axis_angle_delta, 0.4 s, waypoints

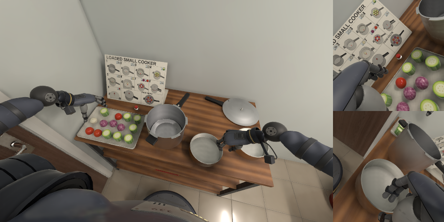R 436 -196 99, 0 0 -100, 0 100 0, 26, tips 15 26 125, 23 67 126, 6 67 125, -10 40 67, -22 39 60. L 413 470 192, 0 0 -100, -94 34 0, 96, tips 15 12 123, 21 -106 124, 4 -106 125, -13 -107 122, -28 -104 102. Base. Camera 122 19 727, 58 16 -80, 26 -96 0

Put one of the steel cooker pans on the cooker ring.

right position: 0.0 0.2 -4.9; gripper: 2.6; thumb: 0.0 0.0 0.0; index: 0.0 0.0 0.0; middle: 0.0 0.0 0.0; ring: 0.0 0.0 0.0; little: 0.0 0.0 0.0
left position: 0.0 0.0 0.0
base: 0.0 0.0 0.0
